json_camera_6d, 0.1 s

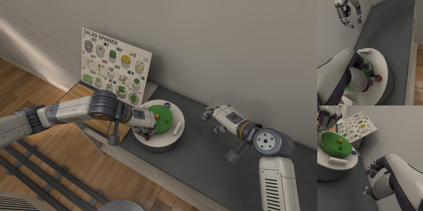R 190 65 619, -15 27 95, -48 -86 17, 27, tips 15 26 124, 24 68 126, 6 68 125, -9 40 66, -21 39 60. L -44 106 639, 4 57 82, -98 18 -8, 1, tips 16 -34 124, 16 -56 126, 6 -45 63, -11 -43 56, -22 -42 51. Base. Camera 753, -2 -55 -83
{"right": {"position": [0.190, 0.065, 0.619], "rotation": [-0.861, 0.434, -0.266, -0.485, -0.858, 0.169], "gripper": 0.027, "thumb": [0.015, 0.026, 0.124], "index": [0.024, 0.068, 0.126], "middle": [0.006, 0.068, 0.125], "ring": [-0.009, 0.040, 0.066], "little": [-0.021, 0.039, 0.060]}, "left": {"position": [-0.044, 0.106, 0.639], "rotation": [0.188, 0.800, -0.570, -0.981, 0.175, -0.078], "gripper": 0.001, "thumb": [0.016, -0.034, 0.124], "index": [0.016, -0.056, 0.126], "middle": [0.006, -0.045, 0.063], "ring": [-0.011, -0.043, 0.056], "little": [-0.022, -0.042, 0.051]}, "base": [0.000, 0.000, 0.000]}

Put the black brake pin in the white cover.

{"right": {"position": [0.190, 0.065, 0.619], "rotation": [-0.861, 0.434, -0.266, -0.485, -0.858, 0.170], "gripper": 0.026, "thumb": [0.015, 0.025, 0.124], "index": [0.024, 0.068, 0.126], "middle": [0.006, 0.068, 0.126], "ring": [-0.009, 0.040, 0.066], "little": [-0.021, 0.039, 0.060]}, "left": {"position": [-0.043, 0.111, 0.647], "rotation": [0.188, 0.797, -0.574, -0.981, 0.180, -0.072], "gripper": 0.000, "thumb": [0.017, -0.045, 0.121], "index": [0.018, -0.045, 0.122], "middle": [0.006, -0.045, 0.063], "ring": [-0.011, -0.043, 0.055], "little": [-0.021, -0.041, 0.051]}, "base": [0.000, 0.000, 0.000]}
